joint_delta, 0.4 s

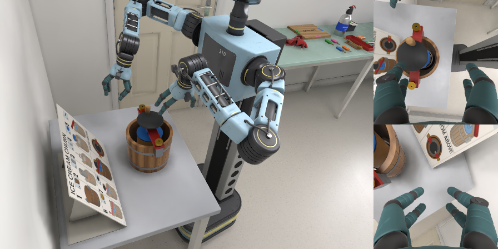R joints 106 61 -112 125 75 -69 102, 463 -203 229, 33 3 -94, 78 -56 26, 43, tips 18 -29 131, 19 29 131, -19 29 131, -19 -28 130. L joints 73 46 -61 133 97 -90 81, 325 55 313, -3 -35 -93, -100 8 0, 112, tips 18 65 131, 19 -65 131, -19 -65 131, -19 65 131. Torso joints 771. Base. Camera 797 737 952, -47 -59 -66, -84 53 12

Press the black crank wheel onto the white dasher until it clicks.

done
